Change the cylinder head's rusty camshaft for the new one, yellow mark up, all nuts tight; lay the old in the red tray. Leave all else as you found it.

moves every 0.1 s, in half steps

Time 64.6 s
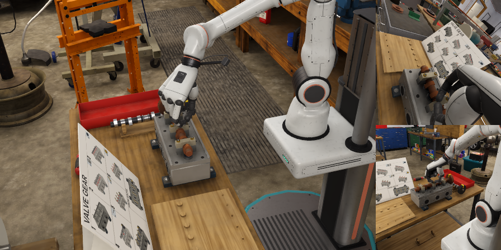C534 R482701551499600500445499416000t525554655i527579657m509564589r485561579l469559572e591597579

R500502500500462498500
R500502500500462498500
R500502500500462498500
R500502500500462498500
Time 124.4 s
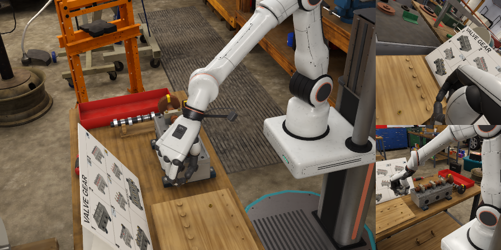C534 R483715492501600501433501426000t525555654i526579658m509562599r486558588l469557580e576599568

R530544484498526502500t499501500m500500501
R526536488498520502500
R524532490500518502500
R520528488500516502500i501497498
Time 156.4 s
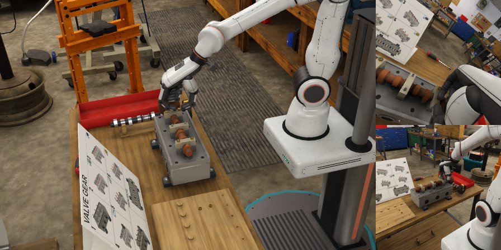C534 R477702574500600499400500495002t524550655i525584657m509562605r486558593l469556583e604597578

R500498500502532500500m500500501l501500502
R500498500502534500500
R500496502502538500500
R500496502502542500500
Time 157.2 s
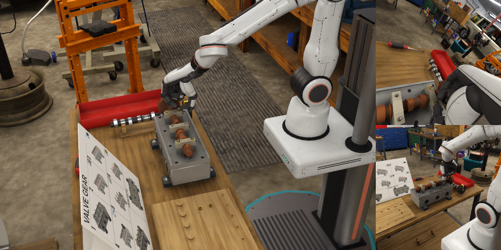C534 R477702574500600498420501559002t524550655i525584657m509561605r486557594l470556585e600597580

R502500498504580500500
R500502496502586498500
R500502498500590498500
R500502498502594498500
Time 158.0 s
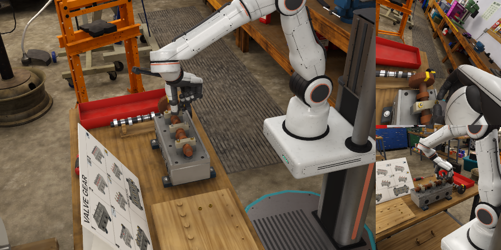C534 R478702573499600500546501589002t524550655i525584657m509561605r486557594l470556585e561603569

R498500500498604498500
R498502502498604498500
R498500502498604498500
R498500502498602500500
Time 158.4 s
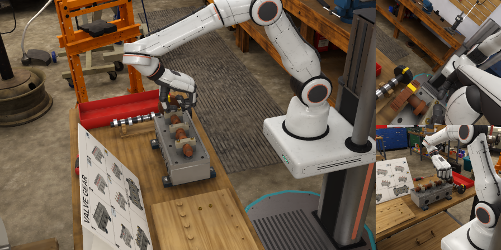C534 R477702572500600500596500529002t524550655i525584657m509561605r486557594l470556585e546611572

R498498502498604500500
R498498504496604500500
R498498504496600502500
R500498504498574502500
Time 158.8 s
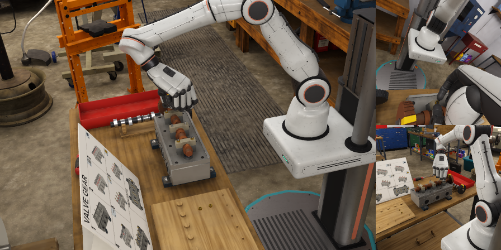C534 R476702572500600501589500454002t524550655i525584657m509561605r486557594l470556585e544612580

R502496502498534502500
hold
hold
R502498502498498502500i500499499
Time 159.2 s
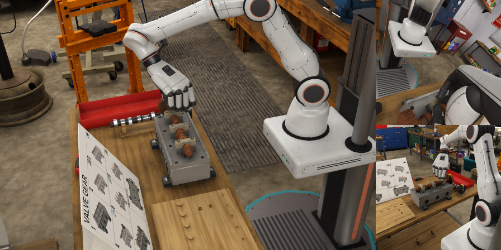C534 R476702572500600500581500441002t524550655i525584657m509561605r486557594l470556585e545611582

R502498500498496502500t500505499i501494499
R504500500500494500500
R504500500500488500500
R502498500500480500500t500499500i500495500
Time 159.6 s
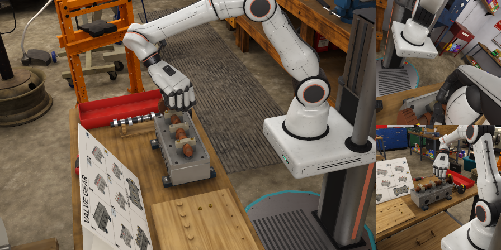C534 R476702572499600499584500445000t524553655i526579657m509561605r486557594l470556585e545611581

R502498500500468500500t500500499i500499499
R502498500500454500500t501502498i501497498m500500498r500501498l500500498
R502498500500430500500m500500496r500501496l500500497
R504500500502406500500t500503499i500496499m500500496l500500496
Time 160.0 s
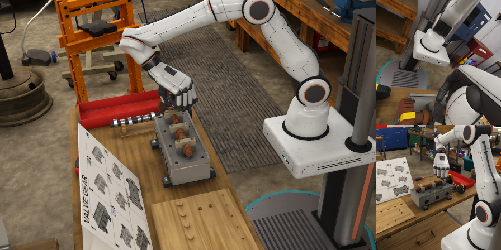C534 R477702572499600498598500479000t525553654i527578656m509562603r486558592l470556583e543612578

R504500500504394500500t500504499m500500496r500500496l501501497
R504500500504392500500i500495499m500500496r500501496l501501497
R504502500502392500500t501505498i501495498m500500496l500501497
R504502502502392498500t501506498i501494497m500500496r499501497l500501497
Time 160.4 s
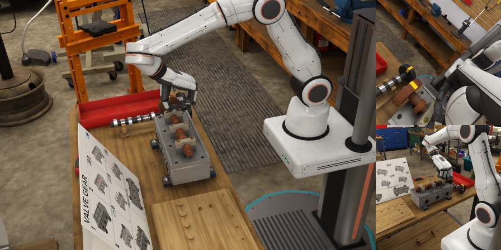C534 R478702573499600498583502556000t524553654i526578656m509562598r486558587l470557579e550608570

R502502502504392498500i501493497m500501497r499501497
R502502502502392500500t501507497m500501497l500501498
R502500502502392502500i501492497m500501497r500501497l500501498
R502500500502394502500t501508496m500500497
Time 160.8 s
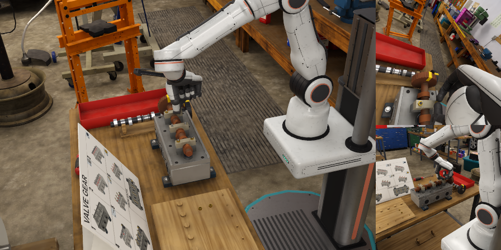C534 R478702573501600499516501599000t524553654i526578656m509563594r486559584l469558576e569601571

R500500500500396500500t501509496i501491496m500500497r500501497l501500498
R500500502500402500500
R500500502500406502500t502510495i502490495m500501498r500501498l501501498
R500500502500412502500
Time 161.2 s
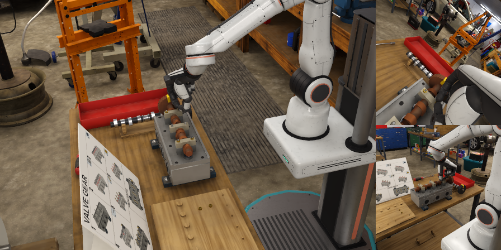C534 R478702574502600500444501583000t524553654i526578656m509563591r486560581l469559574e590597578

R498500502500420502500
R498500500498428502500m500500498r499501498l500500499
R498500500498438504500
R500500500498448504500
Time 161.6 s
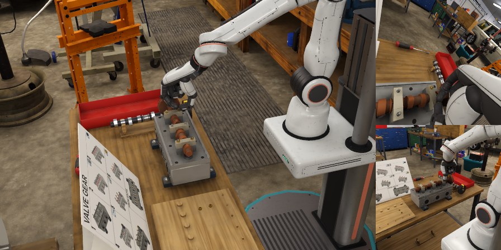C534 R477702574501600500408501540000t524553654i526578656m509564589r485561580l469559573e602597580

R500500500500454502500
R500500500500460502500
R500500500498464502500
R500500498498466502500
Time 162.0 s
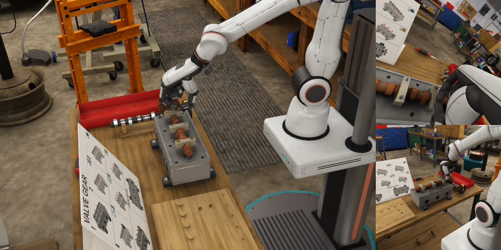C534 R477702574500600501400500509000t524553654i526578656m509564589r485561579l469559572e605598579

R500500498500466500500
R500500498500466500500
R500500498498466500500
R500500498498464500500
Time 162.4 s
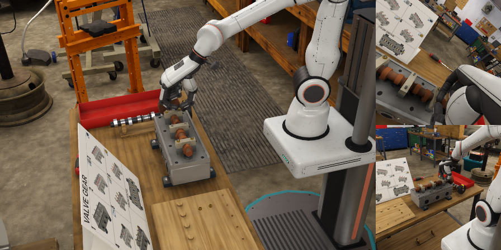C534 R476701574500600501402500482000t524553655i526578656m509564589r485561579l469559572e603597578

R500500498500462500500
R500500498500458500500
R500500498498452500500
R500500500498446500500
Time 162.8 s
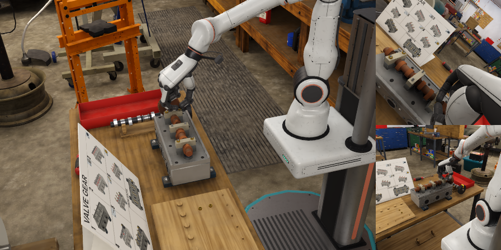C534 R476701574500600501413500451000t524553655i526578656m509564589r485561579l469559572e596597578

R502500498500440500500
R502502498500432500500
R502502498498424498500
R502502498498412498500
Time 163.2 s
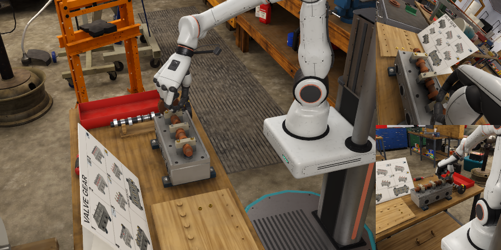C534 R476701574498600501448500415000t524553655i526578657m509564589r485561579l469559572e582598582

R502502498500402498500
R502502498500398498500
R502502498500414496500
R502502500500454496500
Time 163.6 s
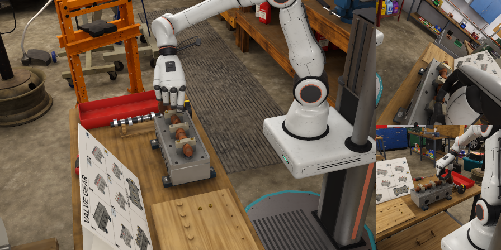C534 R476701573497600499517500401000t524553655i526578656m509564589r485561579l469559572e562603585

hold
hold
R502502502502510498500t501509495i501492496
R502502502502524498500t501504498i501497498
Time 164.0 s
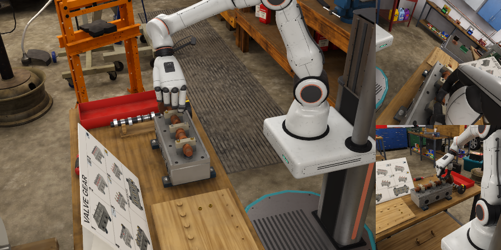C534 R476701573499600499520499402000t524553655i526578656m509564589r485561579l469559572e560603586

R502502502502554500500t500499500i500501500
R502502504502584500500
R504500506502596502500t500498500i499502500
R504498504502596504500t500497500i499503500
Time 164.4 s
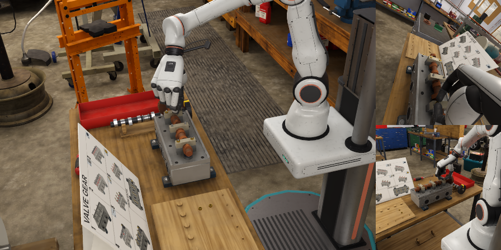C534 R476702573501600500466501406000t524552654i526579656m509564589r485561579l469559572e574599584

R504498504500588504500t501496500i500504500
R504496504502580506500t501498500i500504500m500500502r500499501l500499501
R502496504502570506500m500499508r500498506l501497504
R502496500502560504500t500501500r500498505l500498504
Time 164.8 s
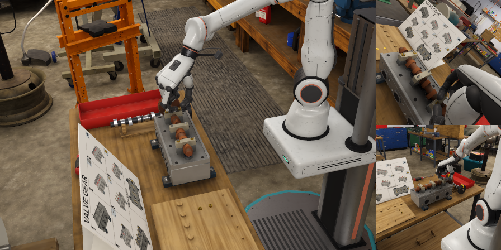C534 R476702574501600499419500442003t525549654i526583656m509563591r485559581l468558574e592597579

R502498502504552502500m499500509r500498509l501498508
R502498502504546504500m499500508l501500505
R502496500502542504500m500499507r500500505l501500503
R502496500502538502500m500499505r500500503l501500502
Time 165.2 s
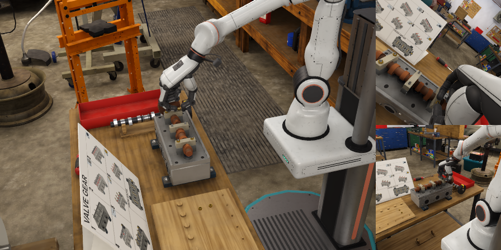C534 R477702574501600499403501475002t525550654i526584656m509562602r486558590l469557581e601597578

R500498502502536502500r500500503l500500502
R500498502502534502500m500500502r500500503l500500502
R500496500502534502500r500500502l501500502
R500498500502534502500
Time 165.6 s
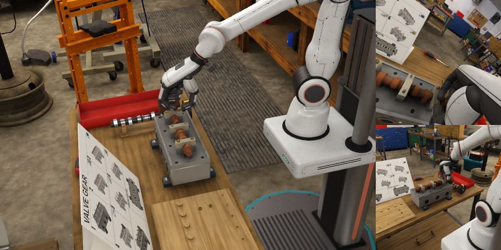C534 R477702574501600499400501501001t525550654i526584656m509561605r486558593l469556583e605598579

R500498502502534502500l501499501
R500496502502536500500l500499501
R500496500502540500500
R500498498502546500500
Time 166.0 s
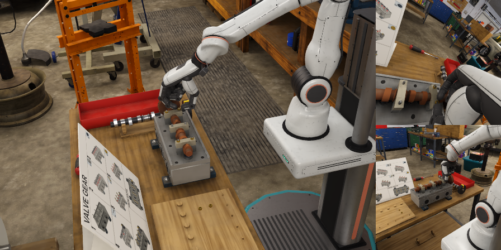C534 R477702574501600499404501529001t525550654i526584656m509561605r486557594l469555584e604598580

R500498498502556502500
R500498498502564502500
R500498498502572500500
R502500498502580498500
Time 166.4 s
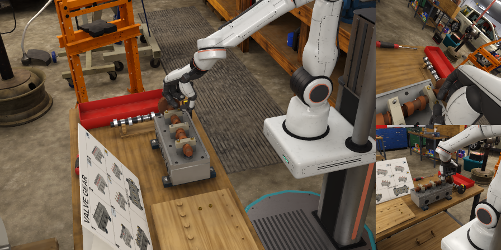C534 R478702574500600499429501570001t525550654i526584656m509561605r486557594l469555585e597597580

R500500496502586498500
R500500496502590498500
R500502496502594498500
R498502496502598498500
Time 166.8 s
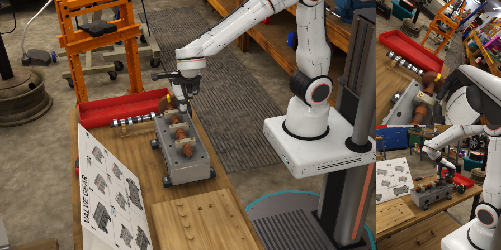C534 R478702573499600499490501600001t525550654i526584656m509561606r486557594l469555585e577598573

R498502496500600498500
R498500498500604498500
R498500500498604498500
R496500500498604498500
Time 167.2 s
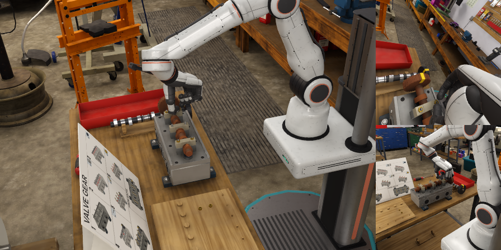C534 R478702572499600499563501577001t525550654i526584656m509561606r486557594l469555585e556605569

R498500502498602498500
R498500502498604498500
R498498502498604500500
R498498502498606500500
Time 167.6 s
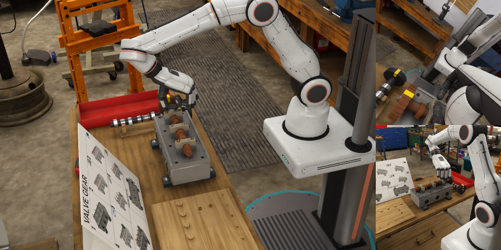C534 R477702572500600500600500509001t525550654i526584656m509561606r486557594l469555585e544612574

R498498504498602500500
R498498506498600502500
R500498504498574502500
R502496502498534502500
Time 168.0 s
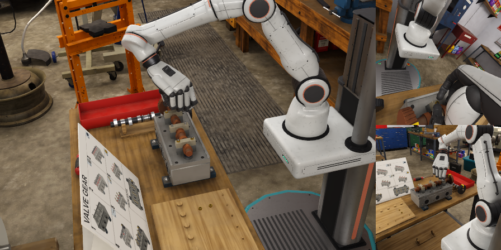C534 R476702572501600500583500444001t525550654i526584656m509561606r486557594l469555585e545611581

hold
R502498502
hold
R502498502498498502500t500505500i500496500
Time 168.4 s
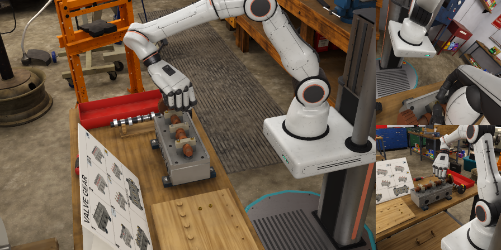C534 R476702572500600500581500441001t525550654i526584656m509561606r486557594l469555585e546610582

R502498500498496502500
R502500500500490500500i500496500
R502500500500484500500t499499500i500496500
R502500500500472500500i500496500
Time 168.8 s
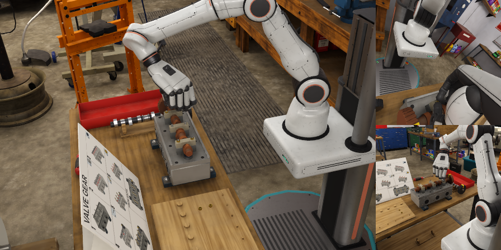C534 R476702572499600499585500447000t525554654i526580656m509561605r486557594l469555585e545611581

R504498500500462500500t500498500i500499500
R504498500502440500500t501503498i501497498m500500499r500500499l501500499
R504498500502416500500m500500496r500500497l501501497
R504500500502402500500t500504499r500500496
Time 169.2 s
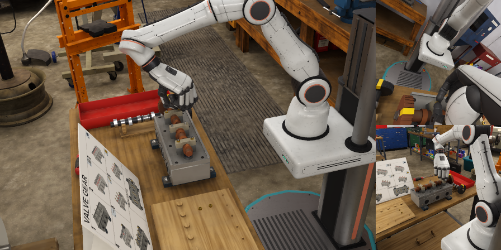C534 R477702572499600498599501490000t525553654i526579656m509561604r486557593l470555583e544612577

R504500500502400500500t500505499i500497499m500500496r500500496l501501497
R504500502504398500500i500496498m500500496r500501496l500501497
R502500502504396500500t500505498m500500496r500501496l500501497
R502500502504396500500t500506497i501494497m500500496l500501497
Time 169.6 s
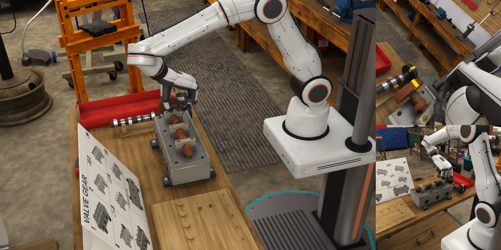C534 R478702573499600498579502562000t525553655i526579656m509562599r486558588l470557579e552607570

R502500502504398500500m500501496r500501497l500500497
R502500502502400500500
R502500502502400500500t501507497i501492497m500501497r500501497l500501498
R502500502502400500500
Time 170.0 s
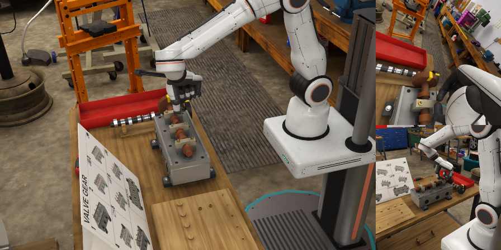C534 R478702573501600499513501599000t524554654i526579656m509563595r486559584l469557576e569600571

R502500502500404500500t502508496i502491496m500501497r500501497l501501498
R500500502500408502500
R500498502500412502500t502510495i502490495m500501497r499501497l501501498
R498498502500414502500
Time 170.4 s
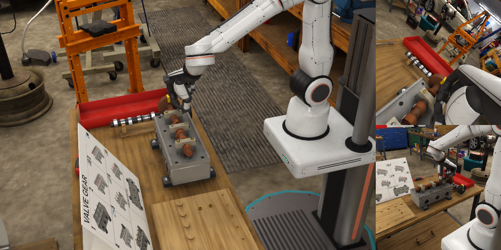C534 R478702574502600500445501584000t524553654i526579656m509564591r486560582l470559574e589597578

R498498502498418502500
R498498502498426504500
R498498500498436504500m500500499r500501499l500500499
R500498500500444502500
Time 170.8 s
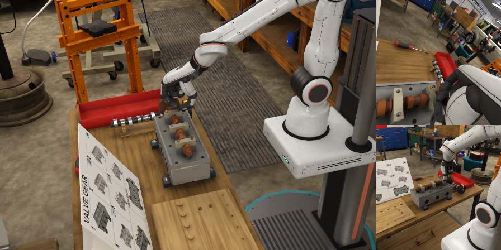C534 R477702574502600500409501541000t524553655i526579656m509564590r485560580l469559573e602597580

R500498500500454502500
R500500500498460504500
R500500500498464502500
R500500500498464502500
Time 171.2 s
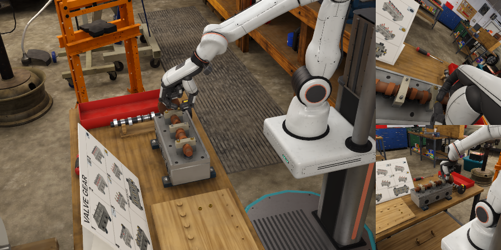C534 R477702574501600501400501509000t524554655i526579656m510564589r486561580l469559572e605598579

R500500500498466502500
R500500500500466500500
R500500500500466500500
R502500500498466500500
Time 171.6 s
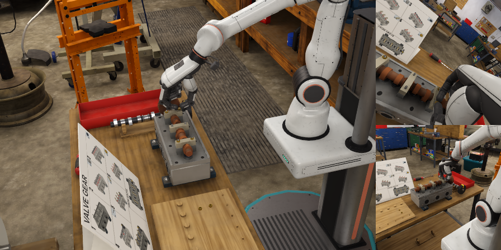C534 R476701574500600501401500483000t524554655i526579656m510564589r485561580l469559572e603597578

R502500500498476500500
hold
hold
R502500498500484500500
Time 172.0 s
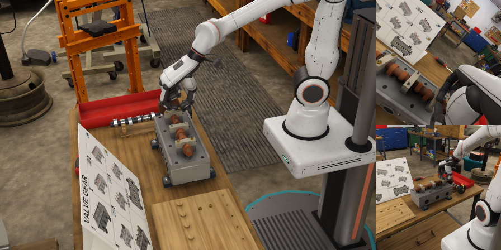C534 R476701574500600500404500472000t524554655i526579656m510564589r486561580l469559572e601597578

R500500498500466500500t501509495i501492496r500501499
R500500498500454500500t502508496i501493497
R500498498500446500500t502507496i501494497
R500500498498436500500
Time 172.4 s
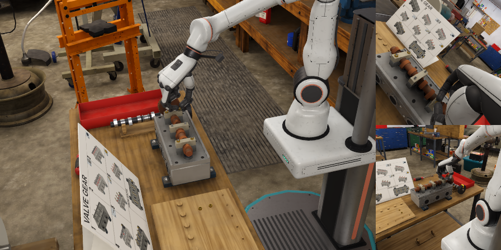C534 R476701574499600501418500443000t524553655i526579657m510564589r486561579l469559572e594597579

R500500498498428498500i501494497
R500500498500422498500
R502500498500418498500
R502500498498416498500t501507497i501495498
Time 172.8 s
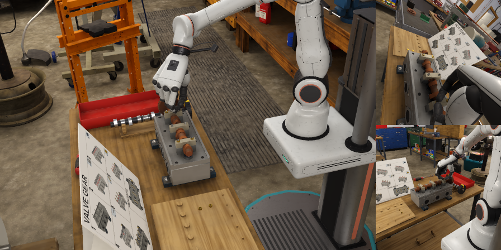C534 R476701574498600501463500407000t524553655i526579657m510564589r486561579l469559572e577598583

R502500498500416496500
R502500498500418496500
R502500498500418496500
R502500498502434496500
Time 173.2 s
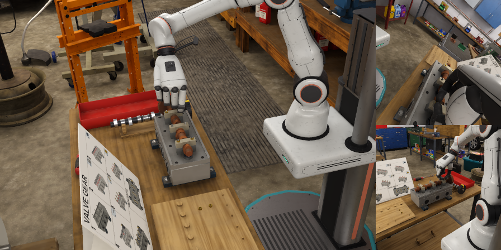C534 R476701573497600499525500403000t524553655i526579657m510564589r486561579l469559572e560604585

R502498498502454496500
R502496500502476498500
R502494500
R502492500
